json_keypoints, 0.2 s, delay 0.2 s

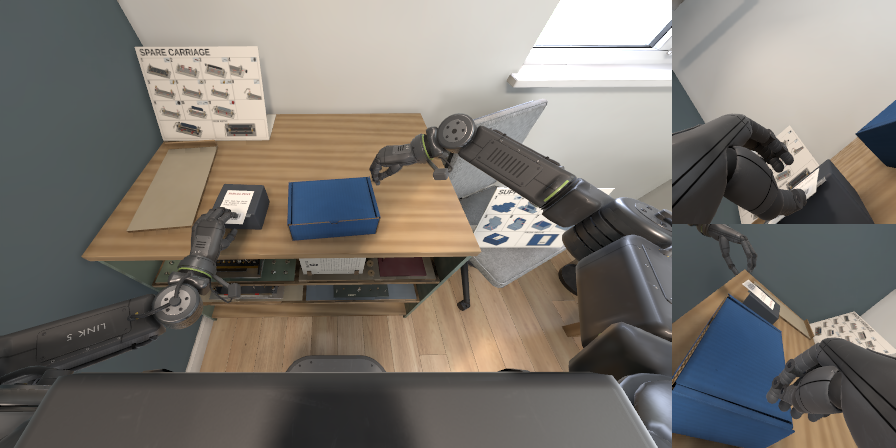R 558 -111 927, 7 24 -97, 23 94 24, 0, tips 13 50 100, 20 39 102, 3 42 105, -10 42 102, -23 44 91. L 433 244 905, 80 -8 -60, -59 5 -80, 26, tips 12 -20 104, 18 -59 106, 4 -59 105, -10 -59 102, -23 -61 92. Base. Head 0 54. Camera 126 1 1339, 58 0 -81, 0 -100 0
{"right": {"points": [549.9, -139.6, 1043.2, 555.7, -120.8, 924.4, 560.3, -101.9, 929.3], "thumb": [12.6, 49.8, 100.4], "index": [19.9, 38.5, 101.8], "middle": [3.4, 41.8, 104.7], "ring": [-10.3, 41.7, 101.9], "little": [-22.9, 43.8, 91.3]}, "left": {"points": [337.2, 254.1, 976.9, 419.4, 245.3, 887.0, 446.7, 243.1, 923.9], "thumb": [12.1, -20.3, 104.4], "index": [17.6, -58.6, 105.5], "middle": [3.5, -59.2, 105.3], "ring": [-10.5, -59.5, 102.2], "little": [-23.0, -60.8, 91.6]}, "base": [0.0, 0.0, 0.000], "head": [-0.001, 0.950]}

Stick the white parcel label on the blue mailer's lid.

{"right": {"points": [549.9, -139.5, 1042.9, 555.7, -120.8, 924.1, 560.3, -101.9, 929.0], "thumb": [9.6, 38.9, 103.8], "index": [20.1, 39.8, 102.0], "middle": [3.5, 42.3, 104.6], "ring": [-10.3, 42.3, 101.7], "little": [-22.8, 43.7, 91.2]}, "left": {"points": [324.2, 279.5, 965.6, 410.4, 275.8, 879.1, 436.4, 274.8, 917.4], "thumb": [12.0, -20.1, 104.6], "index": [17.6, -57.9, 105.3], "middle": [3.6, -59.2, 105.3], "ring": [-10.3, -59.7, 102.2], "little": [-23.0, -60.7, 91.6]}, "head": [-0.001, 0.949]}
